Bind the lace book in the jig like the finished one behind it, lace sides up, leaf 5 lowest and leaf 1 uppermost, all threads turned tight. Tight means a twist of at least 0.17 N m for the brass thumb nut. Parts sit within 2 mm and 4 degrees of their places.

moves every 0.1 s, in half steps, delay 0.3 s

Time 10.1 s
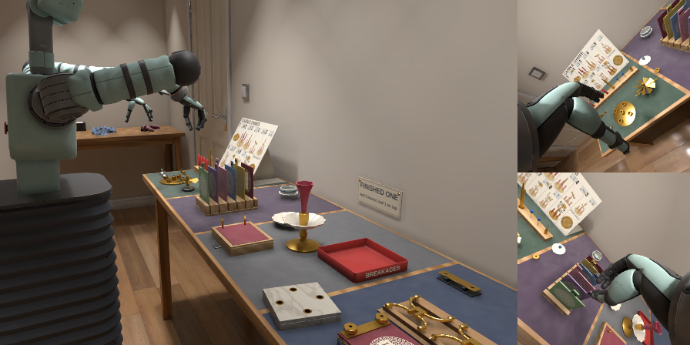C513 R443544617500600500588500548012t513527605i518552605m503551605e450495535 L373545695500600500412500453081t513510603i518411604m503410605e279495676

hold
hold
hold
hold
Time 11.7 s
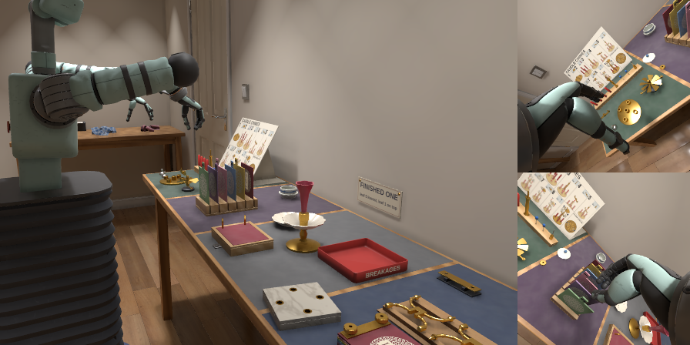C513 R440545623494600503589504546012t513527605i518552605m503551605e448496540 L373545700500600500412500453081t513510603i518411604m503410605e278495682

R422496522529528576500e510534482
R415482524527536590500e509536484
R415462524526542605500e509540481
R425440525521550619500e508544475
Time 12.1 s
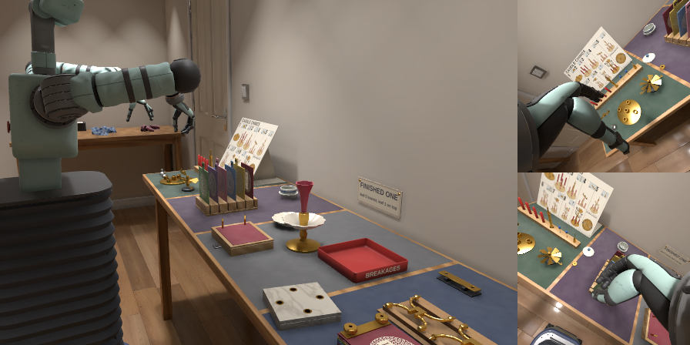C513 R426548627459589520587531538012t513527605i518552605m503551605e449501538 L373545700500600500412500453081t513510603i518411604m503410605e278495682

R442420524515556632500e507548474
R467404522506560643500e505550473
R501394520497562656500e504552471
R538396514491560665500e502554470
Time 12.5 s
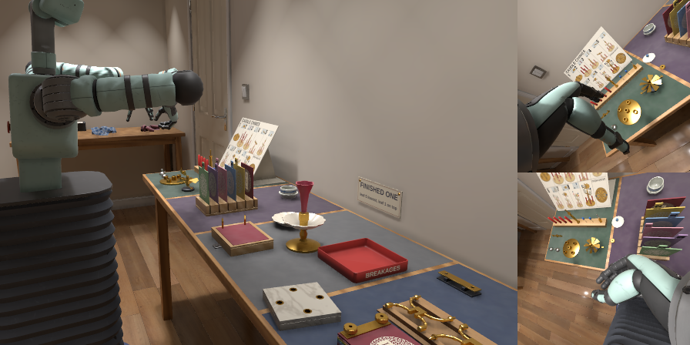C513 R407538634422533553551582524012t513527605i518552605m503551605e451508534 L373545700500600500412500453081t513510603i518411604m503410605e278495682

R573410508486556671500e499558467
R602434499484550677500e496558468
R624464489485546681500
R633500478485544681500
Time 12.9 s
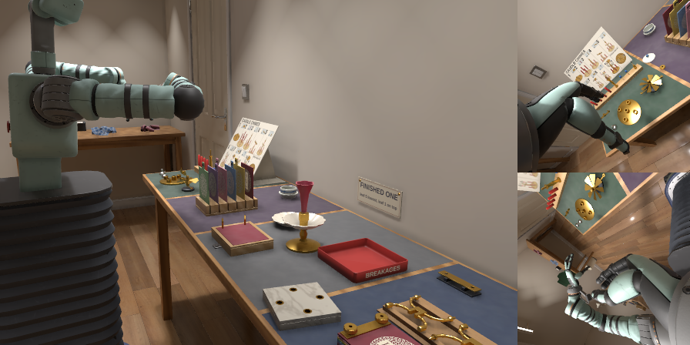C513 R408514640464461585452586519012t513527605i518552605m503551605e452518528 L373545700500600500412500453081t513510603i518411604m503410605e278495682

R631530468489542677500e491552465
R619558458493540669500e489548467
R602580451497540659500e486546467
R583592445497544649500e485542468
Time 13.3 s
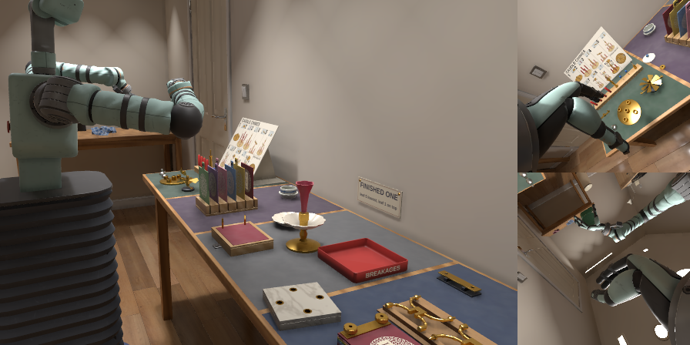C513 R436507639545486588411481542012t513527605i518552605m503551605e451529520 L373545700500600500412500453081t513510603i518411604m503410605e278495682

R560596441498544636500e485536471
R540598439498544621500e487532473
R524592442496542605500e487526475
R510580445495540591500e489522480
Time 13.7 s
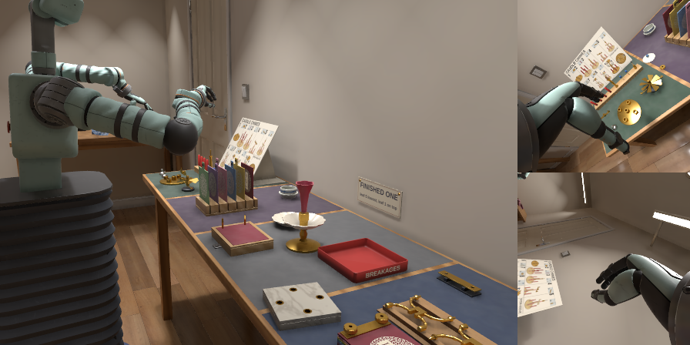C513 R460526630544554571499421561012t513527605i518552605m503551605e449538513 L373545700500600500412500453081t513510603i518411604m503410605e278495682

R501568448494536574500
R494556455494530559500
R493540465495524546500
R494528473494516532500
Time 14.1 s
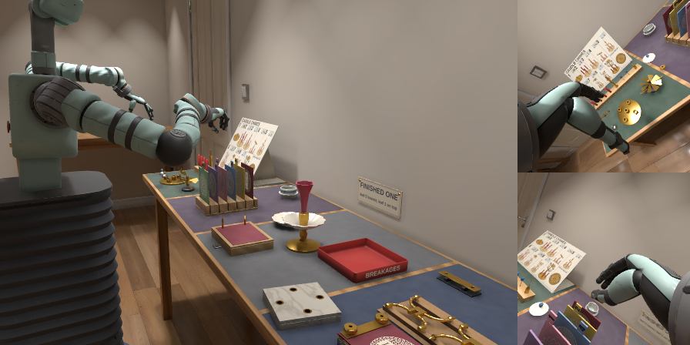C513 R465547617508579561573454551012t513527605i518552605m503551605e446544507 L373545700500600500412500453081t513510603i518411604m503410605e278495682

R496516483496510517500
R498504490499504507500
R498498496
R498496499500500500500
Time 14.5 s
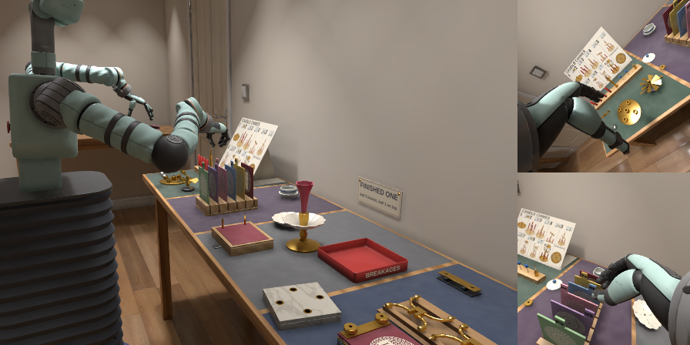C513 R463558609489581557592487537012t513527605i518552605m503551605e445546503 L373545700500600500412500453081t513510603i518411604m503410605e278495682

hold
R500498497
R500508497
R500520497
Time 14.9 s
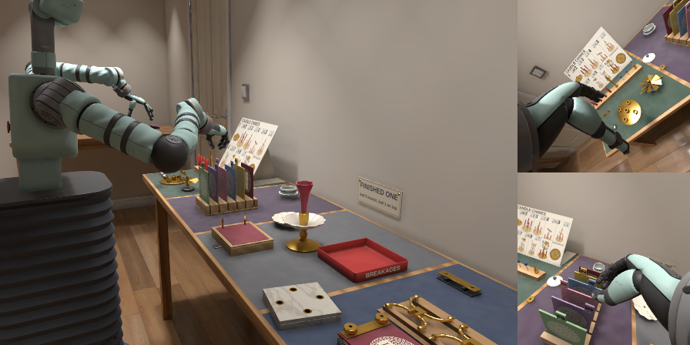C513 R463559608487581557593490535012t513527605i518552605m503551605e444546503 L373545700500600500412500453081t513510603i518411604m503410605e278495682

R498528499
R498528499
R500520497
hold
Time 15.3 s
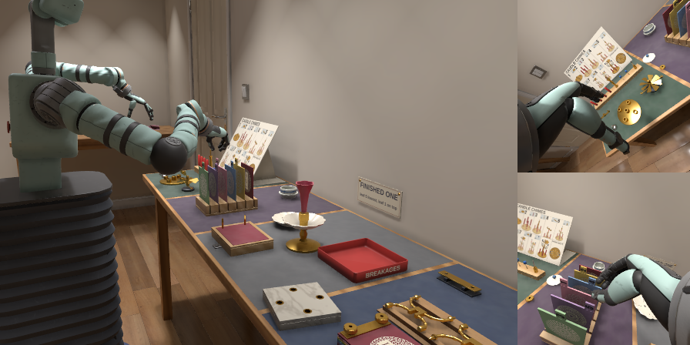C513 R463561608487581557593490535012t513527605i518552605m503551605e444548503 L373545700500600500412500453081t513510603i518411604m503410605e278495682

hold
R496504499
R496514502
R497524503
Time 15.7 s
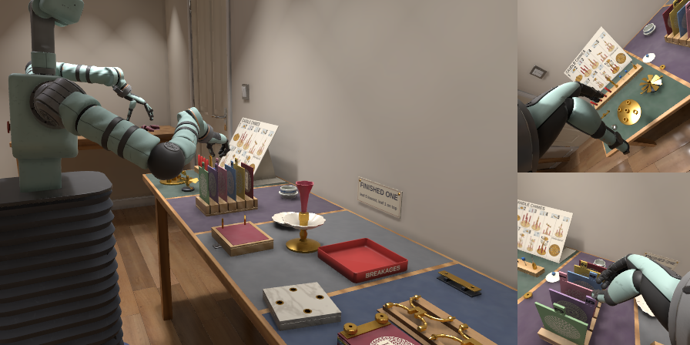C513 R463566609487581557593490535012t513527605i518552605m503551605e442551503 L373545700500600500412500453081t513510603i518411604m503410605e278495682

R496532505
R495532506
R495526506
R497518503
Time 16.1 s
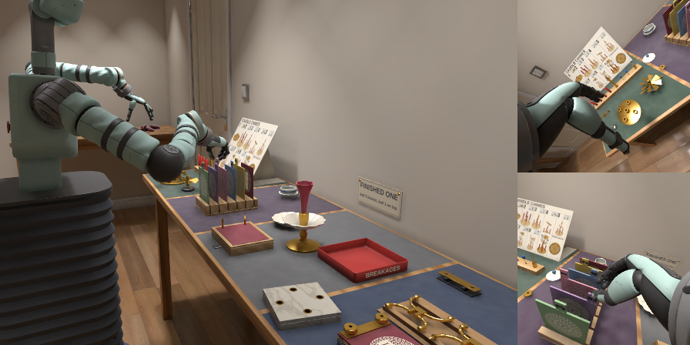C513 R463569609487581557593490535012t513527605i518552605m503551605e441553503 L373545700500600500412500453081t513510603i518411604m503410605e278495682

R497510500
hold
hold
hold
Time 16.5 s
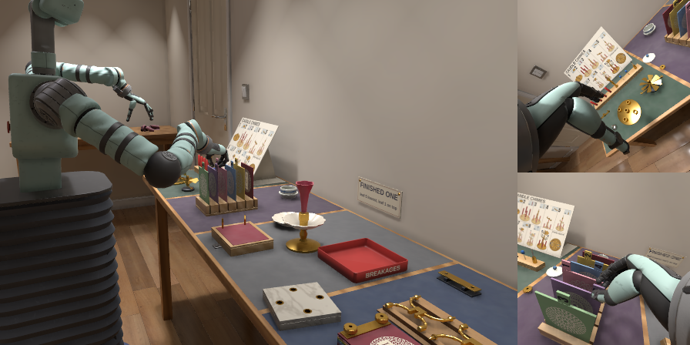C513 R462576611487581557593490535012t513527605i518552605m503551605e439557504 L373545700500600500412500453081t513510603i518411604m503410605e278495682

Rt500505500i500495500m500495500
hold
Rt500505500i500494500m500494500
Rt500505500i500494500m500494500
Rt500505500i500494500m500495500
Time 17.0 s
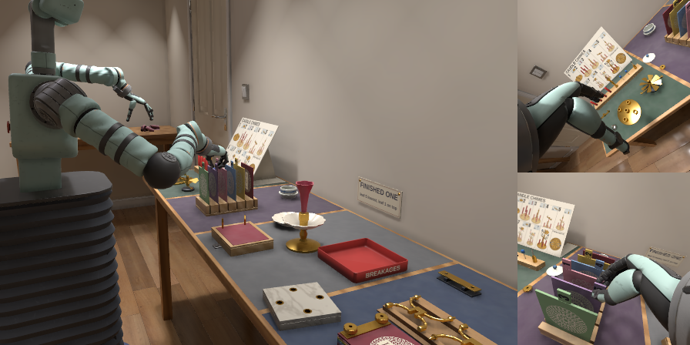C513 R462577611487581557593490535009t513529605i518550606m503550606e439557504 L373545700500600500412500453081t513510603i518411604m503410605e278495682

Rt500506498i500495498m500498498
Rt502519492i499489494m500494496
Rt504530483i498482489m501490493
R498490499t505532480i498480488m501489493
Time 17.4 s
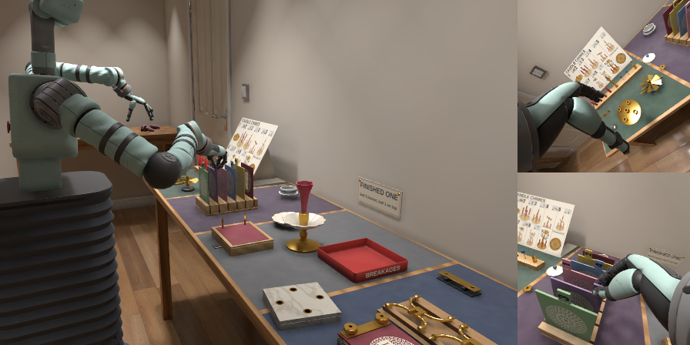C513 R462576611487581557593490535000t513532605i518545606m503545606e439557504 L373545700500600500412500453081t513510603i518411604m503410605e278495682

R498478499t505531481i498479488m501488493
R500460497503502500500t504530482
R500444497509502502500
R500440494521500510500
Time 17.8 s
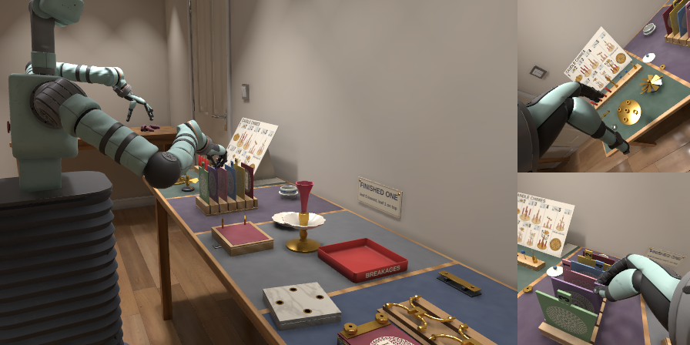C513 R462575611487581557593490535000t513535604i518544605m505545605e439557504 L373545700500600500412500453081t513510603i518411604m503410605e278495682

R501446493538500517500
R502442491542500518500
R503426487532502515500
R503408484519504511500
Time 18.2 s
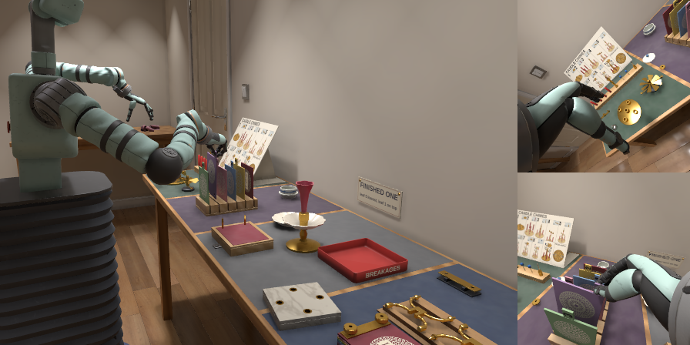C513 R462564611484573566594491533000t512535604i517544605m502544605e441554503 L373545700500600500412500453081t513510603i518411604m503410605e278495682

R503394484509504511500
R505400470504508514500
R512424447504514522500
R517462422506520532500
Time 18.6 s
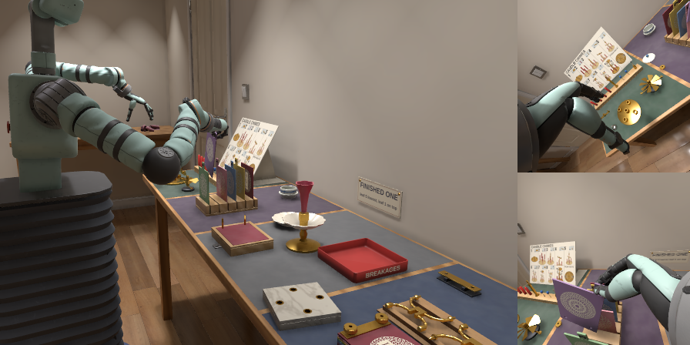C513 R463546609478556580595495530000t512535604i517544605m502544605e440553499 L373545700500600500412500453081t513510603i518411604m503410605e278495682

R522502402510526540500
R524530396509530545500
R524548399509528545500
R524560402509528542500
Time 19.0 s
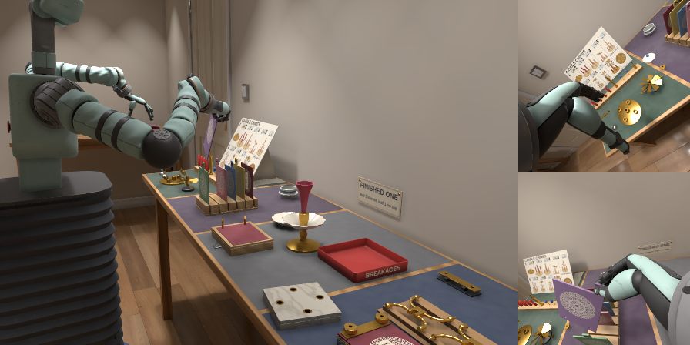C513 R466533596478549585597514517000t512535604i517544605m502544605e443541491 L373545700500600500412500453081t513510603i518411604m503410605e278495682

R522566405507528541500
R521570406507526541500
R521568409507526541500
R521568409507526541500
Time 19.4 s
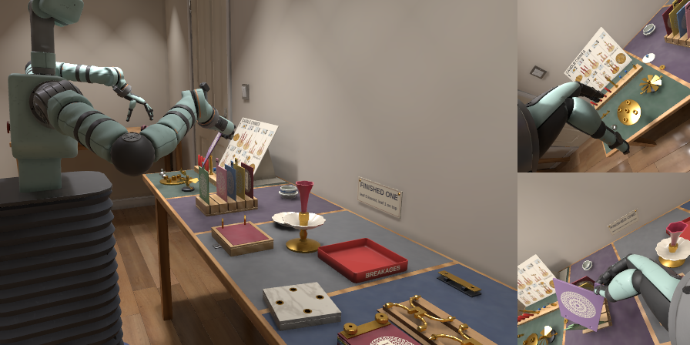C513 R472544575483536592589545499000t512535604i517544605m502544605e432540472 L373545700500600500412500453081t513510603i518411604m503410605e278495682

R521568409507526541500
R521566409508526539500
R521566409508526539500e463506478
R519566408506526539500e471510485
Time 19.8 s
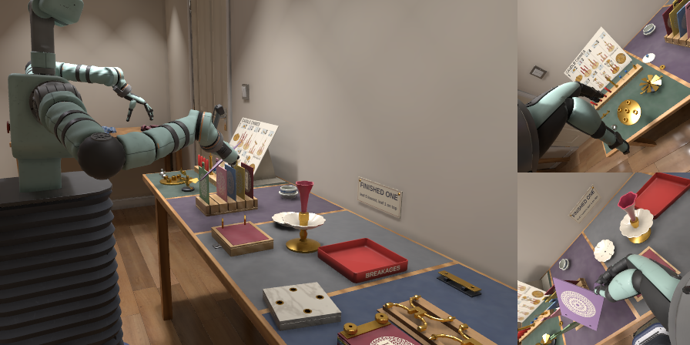C513 R478560555492527596569571486000t512535604i517544605m502544605e420539459 L373545700500600500412500453081t513510603i518411604m503410605e278495682

R518566409506526539500
R519564411507526541500
R519562411507526541500
R519564411507524535500
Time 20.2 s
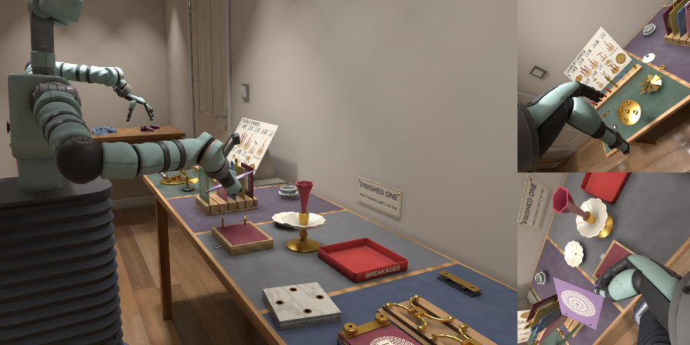C513 R483575534504521598540589479000t512535604i517544605m502544605e412540454 L373545700500600500412500453081t513510603i518411604m503410605e278495682

R521564412503518527500
R518554425503512518500
R512538447
R505522470
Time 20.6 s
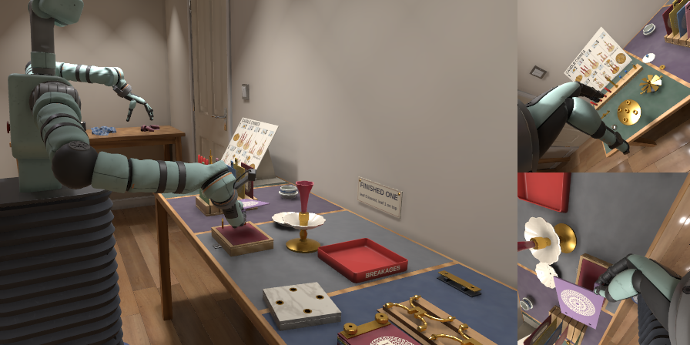C513 R489590514517518597510597480000t512535604i517544605m502544605e409542453 L373545700500600500412500453081t513510603i518411604m503410605e278495682

R501506487
hold
hold
hold
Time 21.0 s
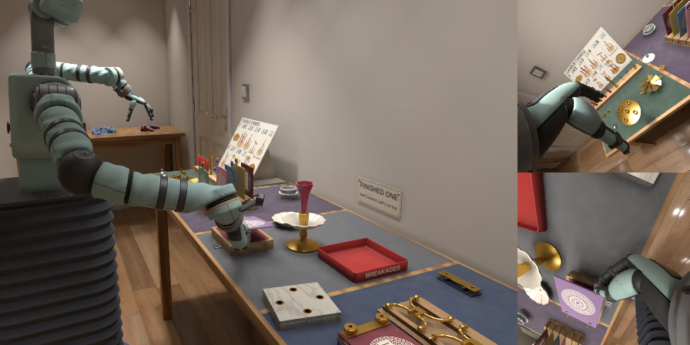C513 R492598504519518596503598481000t512535604i517544605m502544605e411547456 L373545700500600500412500453081t513510603i518411604m503410605e278495682

hold
hold
R500496503
hold
hold
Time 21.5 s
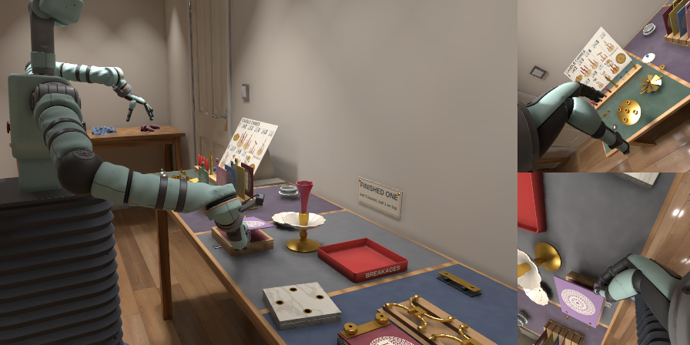C513 R491598504519519596503598480000t512535604i517544605m502544605e410547456 L373545700500600500412500453081t513510603i518411604m503410605e278495682

hold
R493500508504502498500
R488504516508502497500
R486504522510502495500
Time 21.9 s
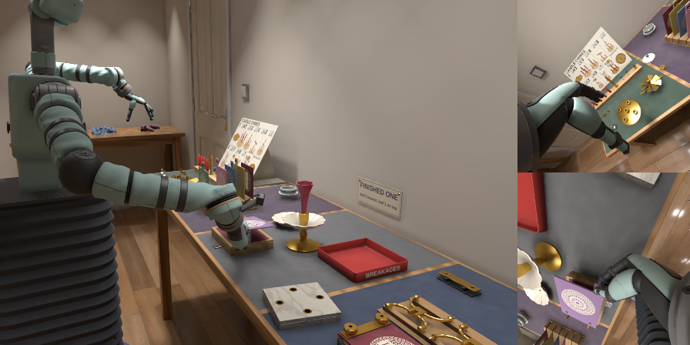C513 R492598504519519596504598480000t512535604i517544605m502544605e411547456 L373545700500600500412500453081t513510603i518411604m503410605e278495682

R484504531510502495500
R481504537508500497500
R483502541
R487502531500500500500
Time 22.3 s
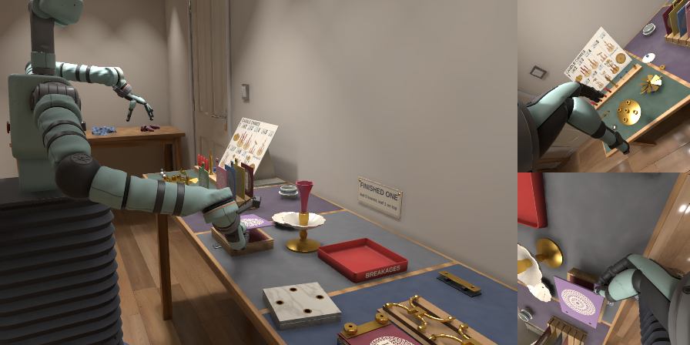C513 R490599508521514597505599485000t512535604i517544605m502544605e409549456 L373545700500600500412500453081t513510603i518411604m503410605e278495682

R493500518
R496498507
hold
hold
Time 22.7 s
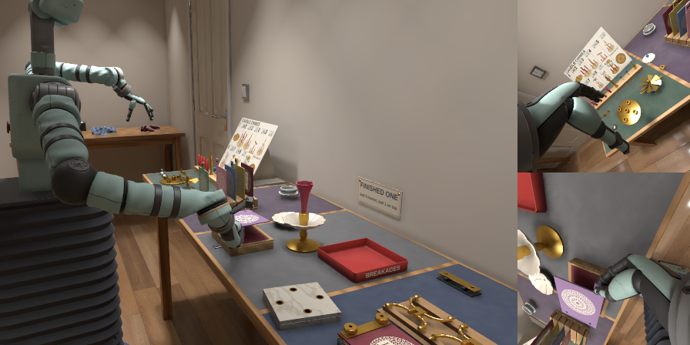C513 R487600516521511597507599488000t512535604i517544605m502544605e407552456 L373545700500600500412500453081t513510603i518411604m503410605e278495682

R500504497501500498500
R500510497504500498500
R500508500
R499506502500500500500
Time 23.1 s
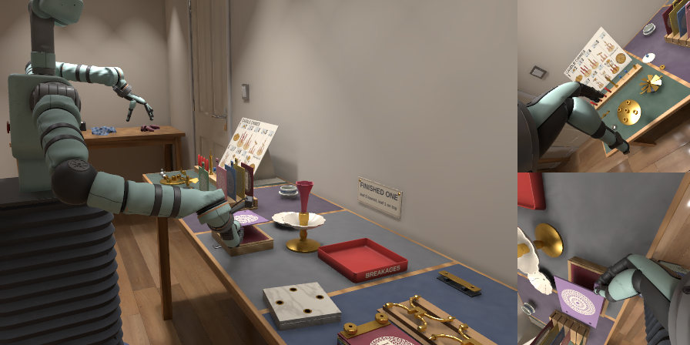C513 R486600517521511597506599488000t512535604i517544605m502544605e407552456 L373545700500600500412500453081t513510603i518411604m503410605e278495682

R497504500
R496502499
R497504497
R500504497498500499500t503530482m502487493
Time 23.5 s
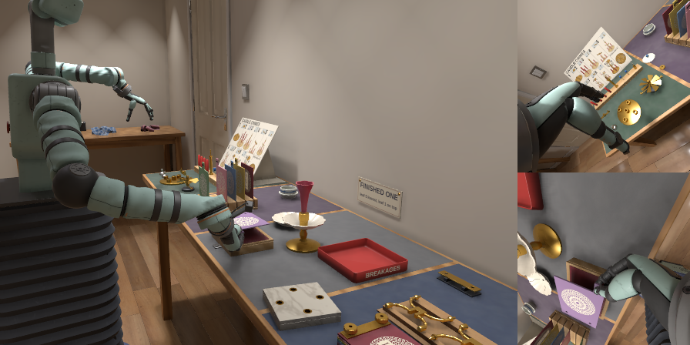C513 R487603516521509597507599489000t512535604i517544605m502544605e407554457 L373545700500600500412500453081t513510603i518411604m503410605e278495682

R500508500
R499514502496500499500
R499516502494500498500
R497514500496500499500m501489493e496512507
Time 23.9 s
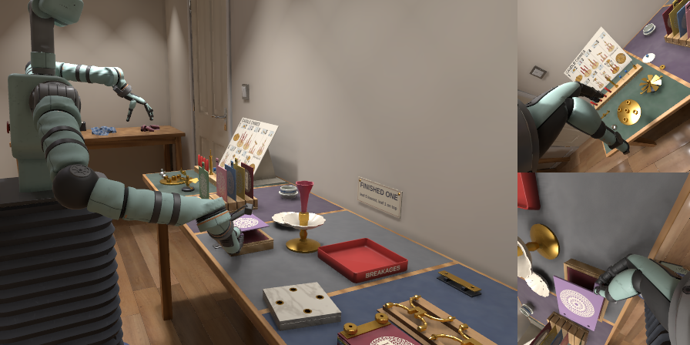C513 R487604516521510597507599489000t512535604i517544605m503544605e406555458 L373545700500600500412500453081t513510603i518411604m503410605e278495682

R497508500
R497500500498500499500
Ri499478488m503488493
hold
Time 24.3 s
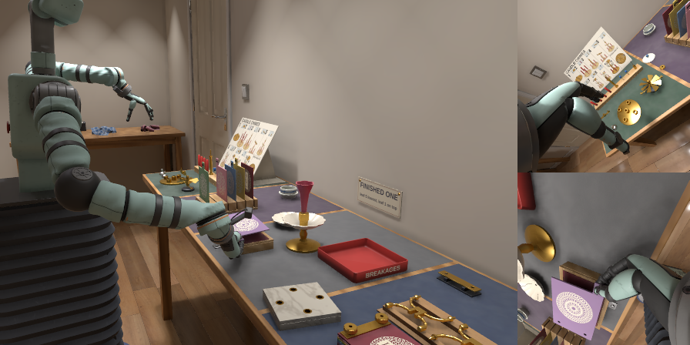C513 R487608516521512597508599486000t512535604i517545605m503544605e406557459 L373545700500600500412500453081t513510603i518411604m503410605e278495682

R498494499
R498484499m500489494
R500474500
R500472500
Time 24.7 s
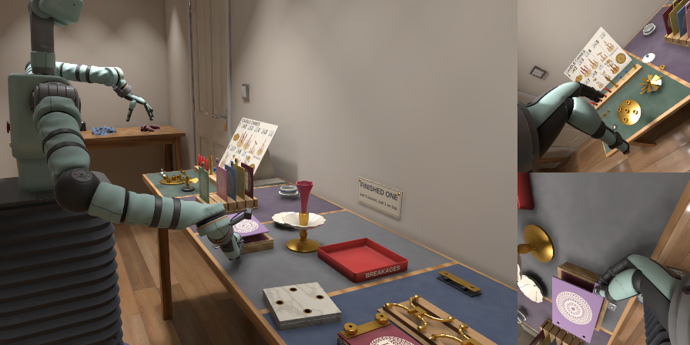C513 R486609517521513597509599485000t513535604i517545605m504544605e406557459 L373545700500600500412500453081t513510603i518411604m503410605e278495682

R500478503m497490495
R497486503
R496492499
R497498495m499488493
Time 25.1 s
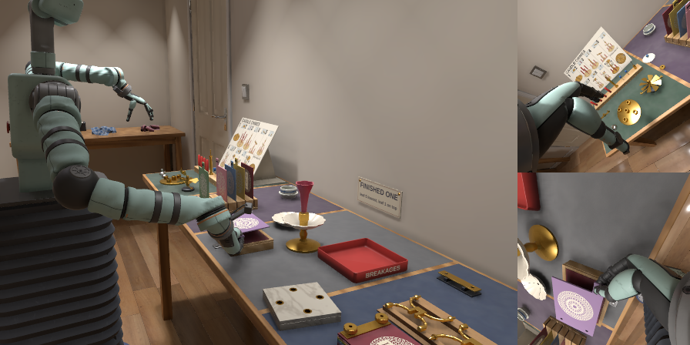C513 R487605517521513597509598485000t513535604i517544605m507544605e406555458 L373545700500600500412500453081t513510603i518411604m503410605e278495682

R500502494
R501504498
R502504504
R499504504
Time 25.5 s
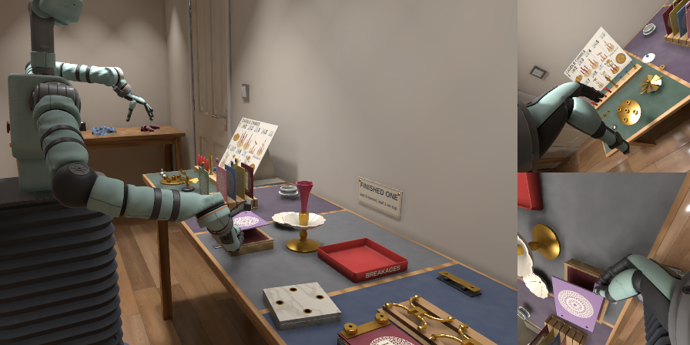C513 R486604517521513597509598485000t512535604i517544605m505544605e406554457 L373545700500600500412500453081t513510603i518411604m503410605e278495682

R496506502
R496508499
R497508497
R498506499
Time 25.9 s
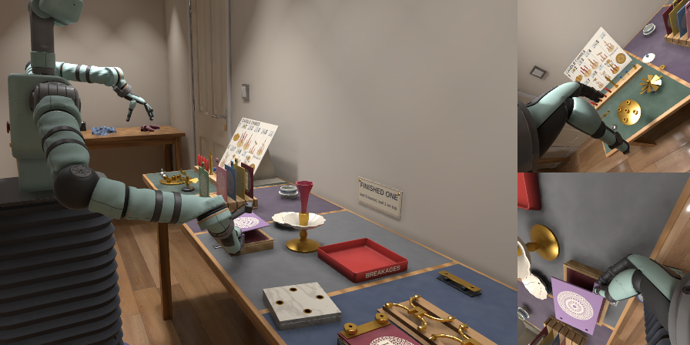C513 R487605517521513597509599485000t513535604i517544605m507544605e407555458 L373545700500600500412500453081t513510603i518411604m503410605e278495682

R498504499
hold
hold
R498498499
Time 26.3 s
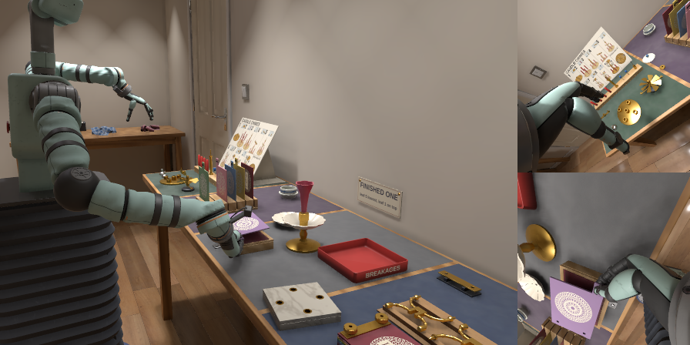C513 R487608517521513597509599485000t513535604i517544605m507544605e406557459 L373545700500600500412500453081t513510603i518411604m503410605e278495682

Rt504530483m498488493
hold
hold
R498486499499500502500
R496476499496500505500i499478488m503490494
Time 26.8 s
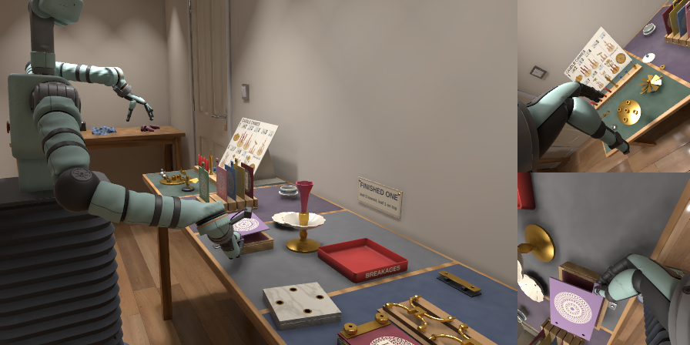C513 R487608517521513597509599485000t513535604i517545605m505544605e406557459 L373545700500600500412500453081t513510603i518411604m503410605e278495682

R497474500498500506500
R497478503498500506500
R496486502498500506500
R496494499499500504500
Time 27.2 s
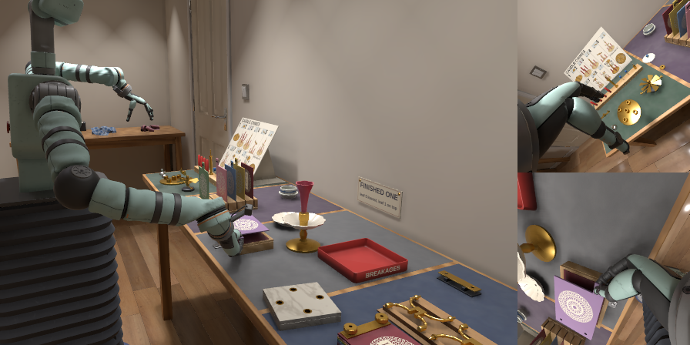C513 R486606516521515597507598484000t513535604i517545605m501543605e407554458 L373545700500600500412500453081t513510603i518411604m503410605e278495682

R498498496499500504500
R501500496498500506500
R501502498
R502504501
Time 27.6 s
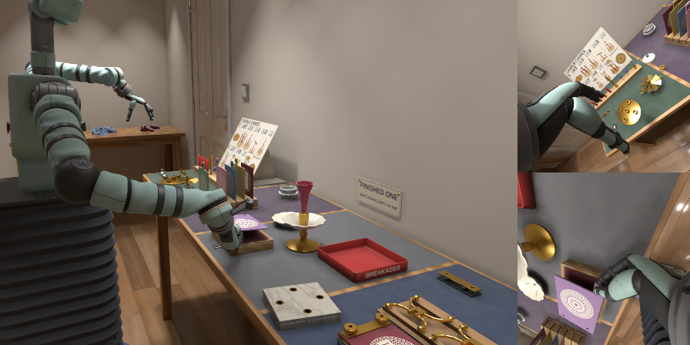C513 R486604517520517596503598482000t513535604i517544605m502543605e408551457 L373545700500600500412500453081t513510603i518411604m503410605e278495682

R497506503
R494506500
R496506499
R497506497t503531482
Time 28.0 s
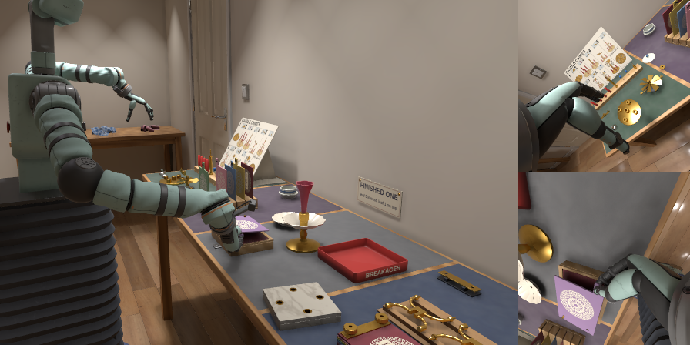C513 R487605517520519596500598481000t513535604i517544605m502543605e409551458 L373545700500600500412500453081t513510603i518411604m503410605e278495682

R498506499
R498504499
R498500499
R498498499
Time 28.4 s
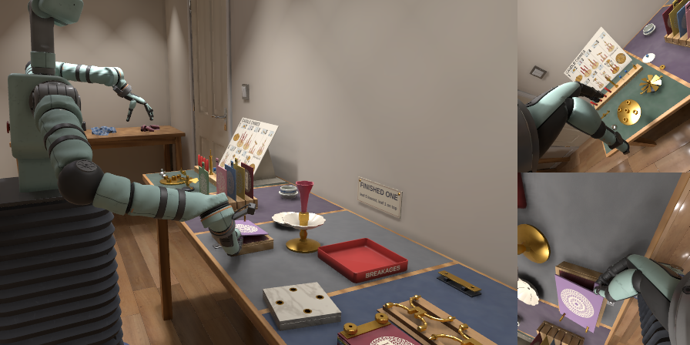C513 R486607517520519596500598481000t513535604i517544605m502543605e409553458 L373545700500600500412500453081t513510603i518411604m503410605e278495682

hold
hold
R500494497501500498500
R500492497
R501492498501500498500
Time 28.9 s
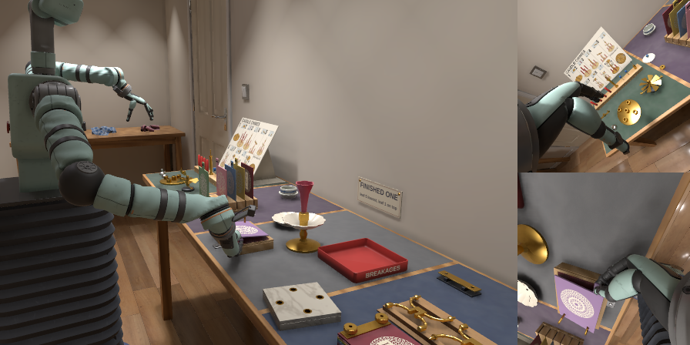C513 R486608517520519596500598481000t512535604i517544605m502544605e409553459 L373545700500600500412500453081t513510603i518411604m503410605e278495682

R500494500503500497500
R497494500
R493496499500500497500
R495498496500500497500
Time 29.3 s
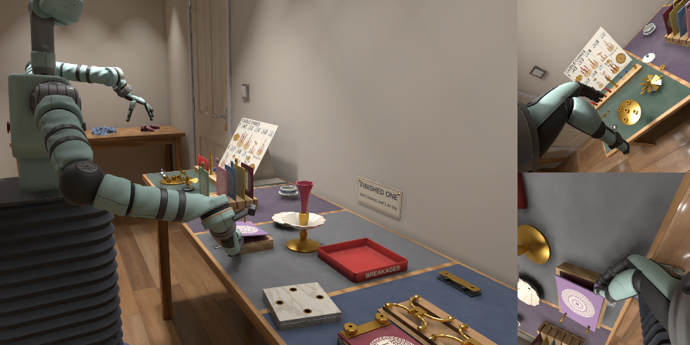C513 R487607517520518596501598482000t512535604i517544605m502544605e409553459 L373545700500600500412500453081t513510603i518411604m503410605e278495682

R501498496503500497500
hold
R501498498
R499498502
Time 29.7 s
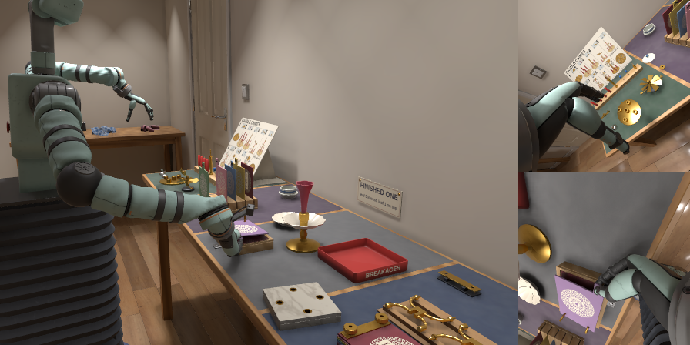C513 R486607517520517596503598482000t512535604i517544605m502544605e408554458 L373545700500600500412500453081t513510603i518411604m503410605e278495682

R496498499
Rt502530482m502488493
R498498499
hold
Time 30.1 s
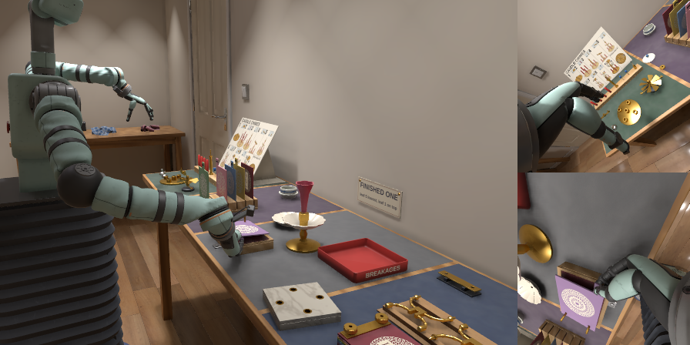C513 R486608517521516597504598483000t512535604i517544605m502544605e408554459 L373545700500600500412500453081t513510603i518411604m503410605e278495682

R498498499
hold
R498498499
hold
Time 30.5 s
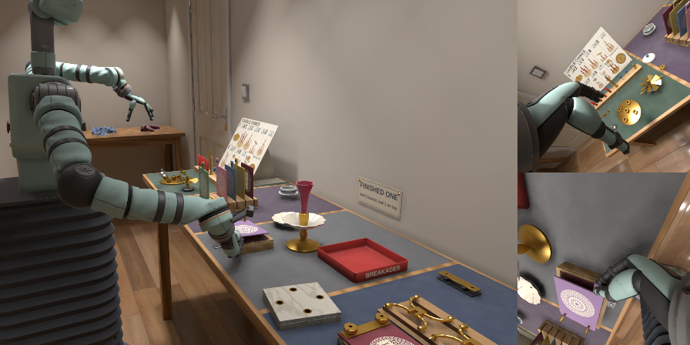C513 R486608517521516597504598483000t512534604i517544605m504544605e408554459 L373545700500600500412500453081t513510603i518411604m503410605e278495682

hold
R500496497494500500500t502524488i499484492m500491495
R500496497490500502500t500509497i500494498m500497499
R502496494486502504500t500499500i500501500m500501500
R505498491483502504500t500499500i500501500
R507496485487500502500t500499499i500502499m500502499
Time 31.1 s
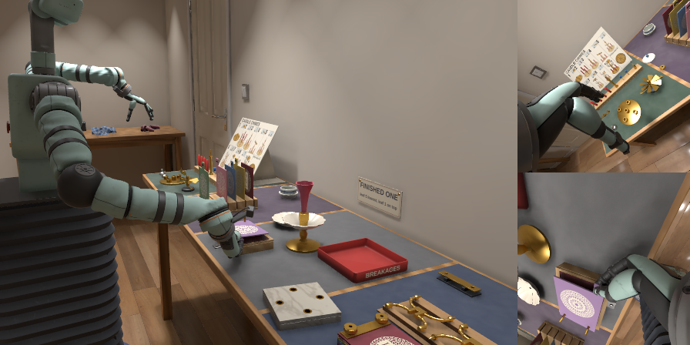C513 R486608517520518596503598481000t512534604i517544605m505544605e408554459 L373545700500600500412500453081t513510603i518411604m503410605e278495682

R507494480494500500500t500499500i500502500m500502500
R507488477t500496500i500505500m500506500
R507482477m499506500
R507478480
